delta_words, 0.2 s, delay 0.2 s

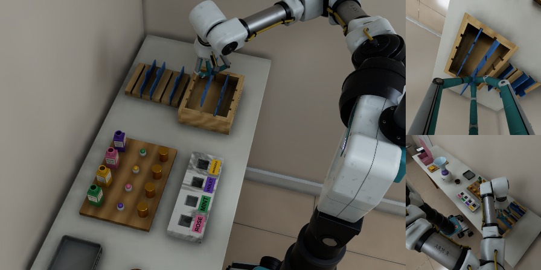R 72 1058 1072, 8 95 32, -96 -1 26, 0, tips 0 -8 198, 4 3 199, -4 3 198. Base. Camera 1202, 4 79 61, 100 -5 0

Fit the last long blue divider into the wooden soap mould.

R down 14 tipaway 0 open 21t500517493i478486488m522486489 B500500500
